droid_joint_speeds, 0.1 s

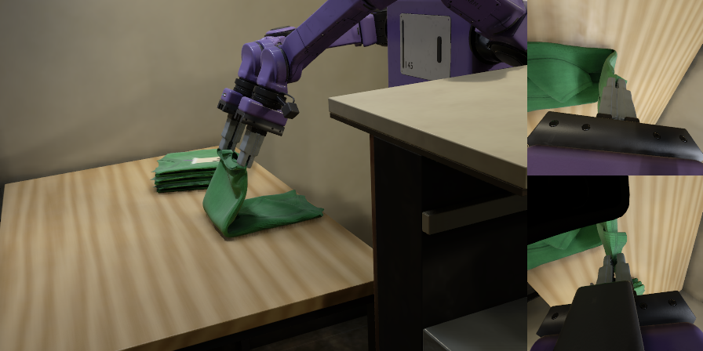R joints 83 28 96 92 -91 -97 5, 606 -65 157, 46 0 -89, 89 0 46, 8. L joints 128 8 39 92 -64 -48 -4, 606 63 158, 46 1 -89, 89 0 46, 3. Torso joints 746. Base. Camera 957 1210 526, -30 -90 -32, -93 35 -8

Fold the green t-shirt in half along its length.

[-0.05, 0.15, -0.17, 0.43, -0.35, 0.06, 0.33, 0.92, 0.22, -0.22, -0.26, 0.45, -0.71, 0.42, 0.79, 0.98, -0.001, 0.000, 0.000, 0.00]
